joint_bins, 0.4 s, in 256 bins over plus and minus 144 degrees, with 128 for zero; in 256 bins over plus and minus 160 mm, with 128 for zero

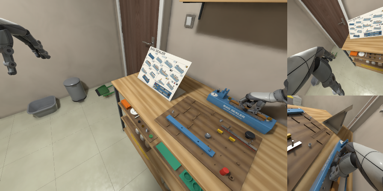R joints 40 82 -42 79 115 -55 -45, 628 -573 75, 2 1 -100, 76 65 2, 5, tips 17 35 122, 18 66 123, 7 47 73, -11 43 65. L joints 45 113 -11 131 103 -75 48, 473 398 414, 0 0 -100, -100 0 0, 104, tips 9 10 133, 25 -112 135, 6 -113 135, -11 -113 131. Torso joints 662. Base. Camera 139 5 570, 76 5 -65, 6 -100 0

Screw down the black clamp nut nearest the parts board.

130 135 115 143 95 144 185 0 128 128 128 128 128 129 128 129 125 128 129 126 127 126 131 127 128 125 128 255 128 128 128 128 128 128 128 128 128 128 128 128 122 128 128 128
